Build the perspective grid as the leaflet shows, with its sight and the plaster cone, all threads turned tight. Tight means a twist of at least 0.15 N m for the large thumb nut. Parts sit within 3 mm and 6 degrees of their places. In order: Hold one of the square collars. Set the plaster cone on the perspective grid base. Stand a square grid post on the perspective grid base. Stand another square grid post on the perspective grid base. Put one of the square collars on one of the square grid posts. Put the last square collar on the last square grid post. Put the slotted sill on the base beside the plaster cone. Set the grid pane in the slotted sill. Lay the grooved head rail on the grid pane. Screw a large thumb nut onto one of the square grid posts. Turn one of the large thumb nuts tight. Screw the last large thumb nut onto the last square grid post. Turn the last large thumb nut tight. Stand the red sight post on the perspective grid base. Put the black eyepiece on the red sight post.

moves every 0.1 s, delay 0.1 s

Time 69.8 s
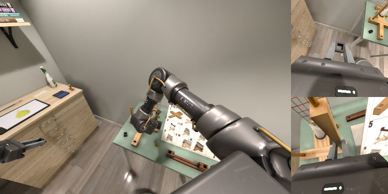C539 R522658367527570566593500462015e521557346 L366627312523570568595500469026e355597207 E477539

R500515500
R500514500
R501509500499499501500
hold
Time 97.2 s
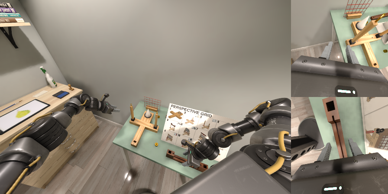C539 R563680309474596510538500593056e634576316 L444647389553570548568500427043e413582295 E477539

R498514500
hold
R499502499
R500500500
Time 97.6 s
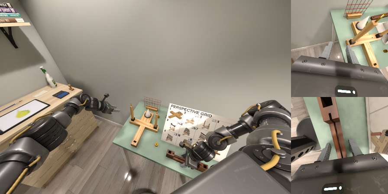C539 R562686309474596510538500593056e631580318 L444647389553570548568500427043e413582295 E477539

R500500500500500500460
R500499500500500500460
R500499500500500500460
R500500500
R500500500500500500460
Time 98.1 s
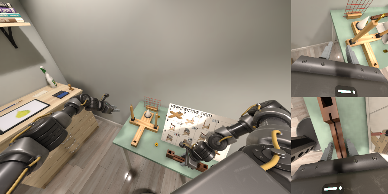C539 R562686309474596510538500593035e631580318 L444647389553570548568500427043e413582295 E477539

R500500500500500500470
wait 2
R500496500
R500490500
R500483500
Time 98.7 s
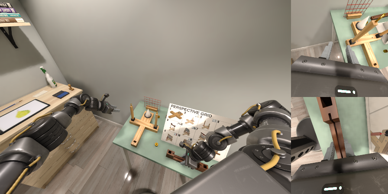C539 R562685309474596510538500593029e631580318 L444647389553570548568500427043e413582295 E477539

R499478499
R499478499
R500482500
R500489500
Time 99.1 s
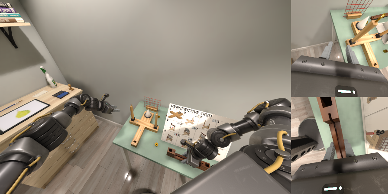C539 R562677309474596510538500593029e634575316 L444647389553570548568500427043e413582295 E477539

R500495500
hold
hold
hold
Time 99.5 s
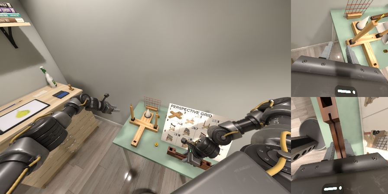C539 R562675309474596510538500593029e635574315 L444647389553570548568500427043e413582295 E477539

R498493510500499500500
R495487522500498500500
R489484534500496500500
R483484541500495500500
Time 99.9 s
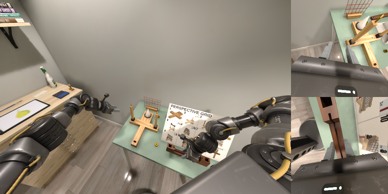C539 R561671315474596510536501593029e634572317 L444647389552570548568500427043e413582295 E477539

R476481542500494499500
R471476539500493499500
R467472533501493500500
R466469527501494500500
